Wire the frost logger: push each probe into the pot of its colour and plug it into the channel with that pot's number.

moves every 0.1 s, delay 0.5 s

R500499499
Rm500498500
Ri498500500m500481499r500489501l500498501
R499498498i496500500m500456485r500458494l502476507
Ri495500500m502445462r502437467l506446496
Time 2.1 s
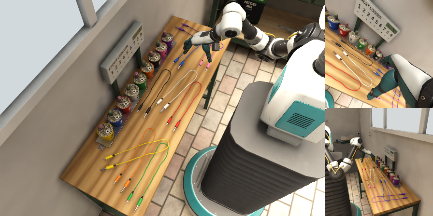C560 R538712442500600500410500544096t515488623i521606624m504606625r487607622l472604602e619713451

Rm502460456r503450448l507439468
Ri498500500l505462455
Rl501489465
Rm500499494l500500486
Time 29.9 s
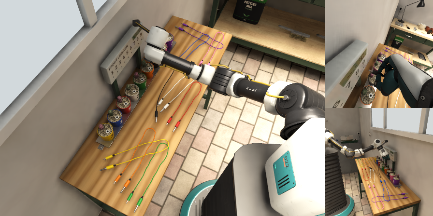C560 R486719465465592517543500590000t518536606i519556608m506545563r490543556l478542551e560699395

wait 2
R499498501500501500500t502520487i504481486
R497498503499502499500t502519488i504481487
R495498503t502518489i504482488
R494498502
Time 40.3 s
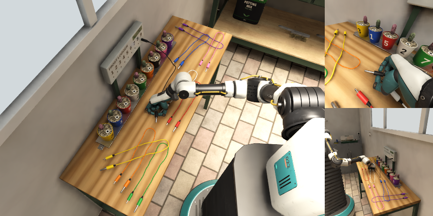C560 R492768396491589455402500520005t518532606i518561608m506544574r490540566l479539559e597711394

Rt503523487i504481486m500500497
Ri504482488m500500497r500500497l501500497
Rt503522487i504480487m500500497r500500497
Rm500500497l501501498
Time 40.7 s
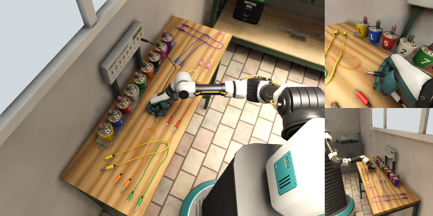C560 R492768396491589455402500520003t518533605i519557607m506544573r490540565l479539559e597711394

Rm500500497r500500497l500500498
Rm500500497l500500498
R500499499
R500493499m500500497r500501498l500501498
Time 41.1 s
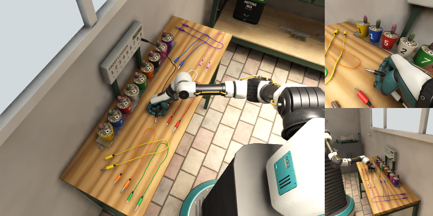C560 R492768396491589455402500520000t518535605i519557606m506544569r490540562l479539555e597711394

R500484499501499500500t502521487i504480487
R499476498502498501500t501517490i503483490m500501497r500501498
R498474496503497502500t501513493i503487493r499501498l500501498
R495477493507494505500t501509495i502490495m500501498
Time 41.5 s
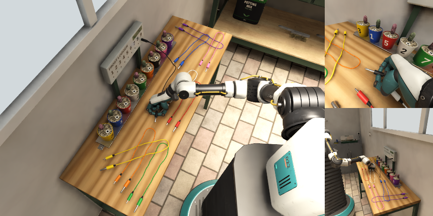C560 R492768396491589455402500520000t518535605i519557606m507544566r490540559l479540553e597711394

R492480490512491508500i502490495r500501499l500501499
R490482487516488511500r500502499
R489482486518485512500
R488482485519484513500
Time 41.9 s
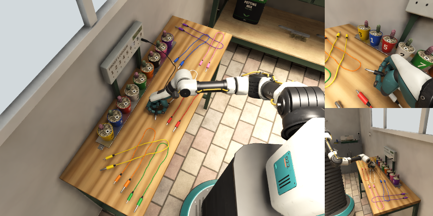C560 R491760396491590458402498517001t518535606i518557607m507545562r490541557l478541551e599707398

R488482485519485513500
R488483485520485513500m500500501l500500501
R488484486520485513500
R489484486520484513500
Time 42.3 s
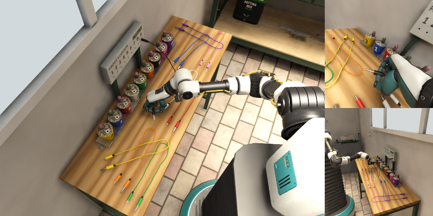C560 R487753392483595475402482498002t518535606i519557608m507545561r490543555l478542550e599708397

R489483486520484513500
R489483486519484513500
R488484486519484513500
R488485486519484513500t501511494i503488493
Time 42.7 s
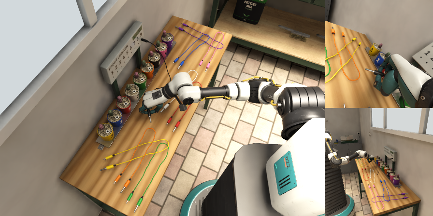C560 R482746387468595498410469470002t518535606i518557608m507545562r490543555l478542551e598713392

R489485487520485513500t501514493i503486491
R489484487520485513500t502516491i502484489
R489484487520484513500t502514493i500486491
R489485488519484513500t502516491i502484490
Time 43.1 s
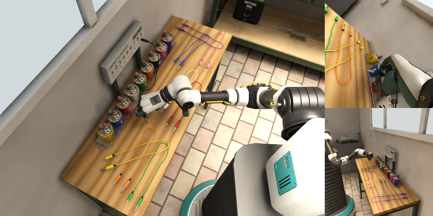C560 R476739382449585514427466441002t518535606i518557608m507545562r490543555l478542551e596716388

R489485488519484513500t502518490i504482489
R489486489519485512500t502520488i504481487
R490487490518486511500t503522486i505480485
R492489491514489509500t503521487
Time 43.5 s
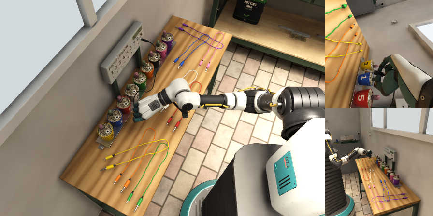C560 R470732377428565523452476416002t518535605i518557607m507545562r490543555l478542551e593718384

R494491493510492507500t502517490i504483489l500500499
R496494496506495505500t501513494i503487493m500501499r500501499l500501499
Rt500509496i502490495
Rl501500500
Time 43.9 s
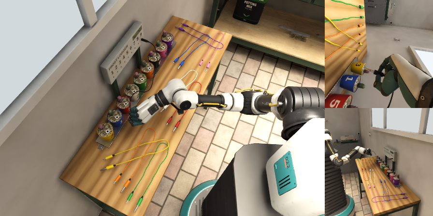C560 R466726373415548521472492404001t518535605i519557607m507545562r490543555l478542551e590719383

Ri502490494m500499501r500500501
hold
hold
R500499498
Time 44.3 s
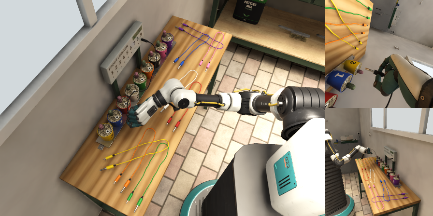C560 R463724371410539519480500402002t519535606i518557608m506546561r490544555l477543550e588719383

hold
hold
hold
hold
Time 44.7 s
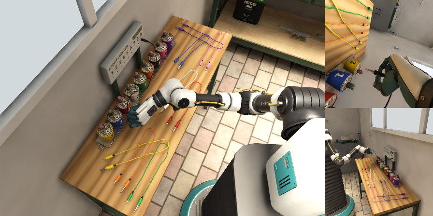C560 R463724371410539519480500402002t518534606i518557608m507545562r490544555l478542550e588719383

B500499499
B499495496
B496488491
B494481486
R503499502500500500500 B493474482
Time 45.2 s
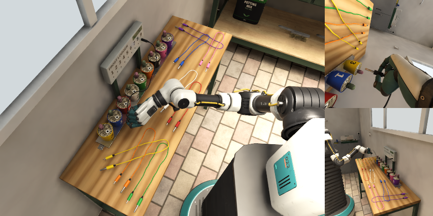C560 R463724371410539519480500402002t518534606i518557608m507545562r490544555l478542550e588719383

B491469478
B489464474
B488461472
B488460471
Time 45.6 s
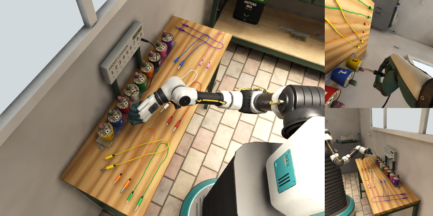C560 R467724379411539521477500403002t518534606i518557608m507545562r490544556l478542550e592718388

B488460470
B488461470
B488463472
B489466475
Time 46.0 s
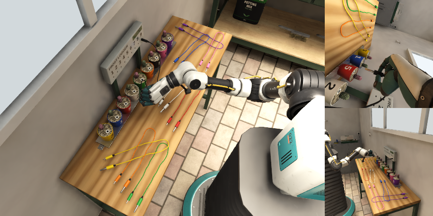C560 R480724404412540528470500405002t518534606i518557608m507545562r490544556l478542550e605719403

B491470478
B493476482
B495482487
B497489492
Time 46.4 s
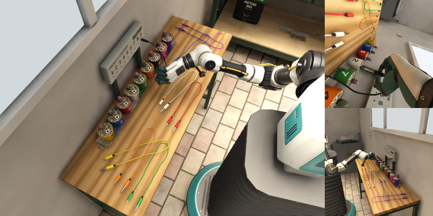C560 R497724431415540535461500408002t518534606i518557608m507545562r490544556l478542550e621719418

hold
hold
hold
hold
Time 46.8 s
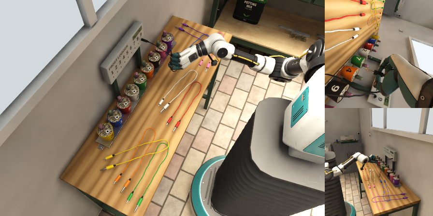C560 R509724447417539540456500410002t518534606i518557608m507545562r490544556l478542550e632719427

hold
hold
hold
hold
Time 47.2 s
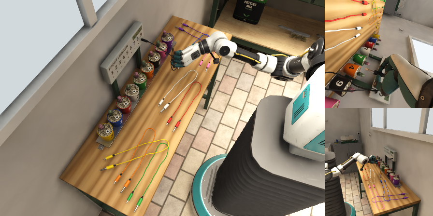C560 R510724447418539541456500410002t518534606i518557608m507545562r490544556l478542550e633719428

hold
hold
hold
hold
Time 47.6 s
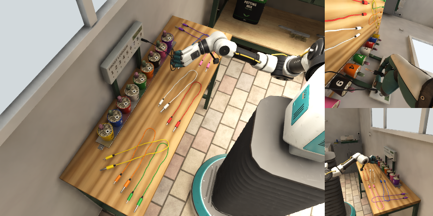C560 R510724448418540541456500410002t518534606i518557608m507545562r490544556l478542550e633719428

hold
hold
hold
hold
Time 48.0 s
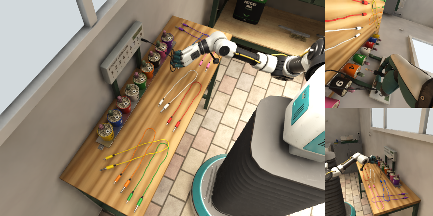C560 R510724448418539541456500410002t518534606i518557608m507545562r490544556l478542550e633719428

R495498510
R490498522499500501500
R484498533
R479498540499500501500
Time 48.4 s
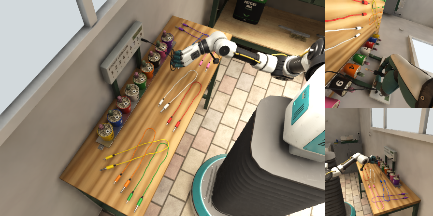C560 R510724448418539541456500410002t518534606i518557608m507545562r490544556l478542550e633719428

R472500537499500501500t501511495i503489493r500499500l500500501
R468504531499500501500t500510495i502490493
R470510521t501512494i500487492
R474514514t502514492i498486490
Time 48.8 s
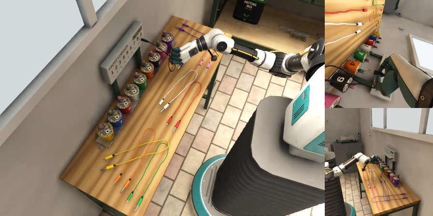C560 R506724457417539540456499410002t518534606i518557608m507545562r490544556l478542550e629716433

R484517506t503518490i502483490
R494516501t503520488i502481488
R500509499
R501502499t502516492i502485491m500501499r499501499l500500499
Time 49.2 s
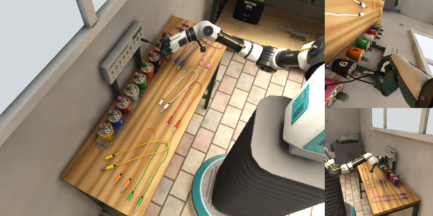C560 R493727471417539539456497410002t517534606i520557607m507545562r490543556l478542551e612712435

Rt502511495i502489494
hold
Rm500499500l501500500
hold
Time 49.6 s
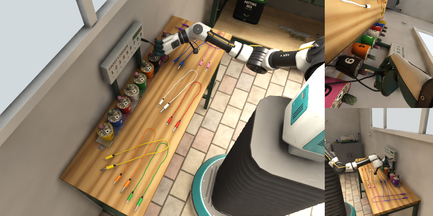C560 R489733473417539540456497410001t517535606i519557607m507545562r490543556l478542551e606711433

R501497499
hold
hold
hold
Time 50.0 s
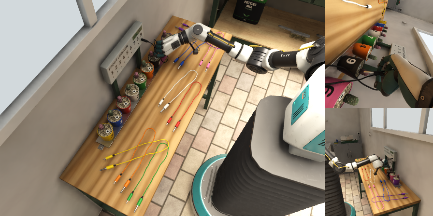C560 R489734473417539540456497410002t517534606i523556608m506546562r489544555l478542550e606711433

R501497498497500503500
R501497498495500506500t502510495i498490495m500500501r500500501
R501498499492500508500i498491495
R501497499490500510500t502509496i498491495
R500497499490500511500i498491495
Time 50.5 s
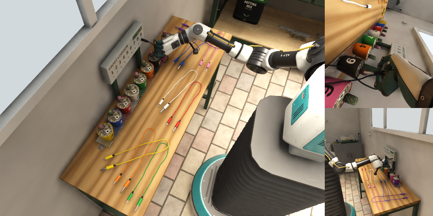C560 R489734473417539540456497410001t517534606i523556608m506545562r489544555l478542550e606711433

R500499498492500509500
R500502498495500506500
R501505498
R501504498t501509496
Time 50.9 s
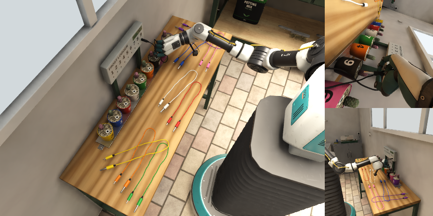C560 R489733472414535536457485411002t517534606i522557608m506545563r490544556l478542550e607710435

hold
hold
hold
R501498499502500498500t501512494i502489493
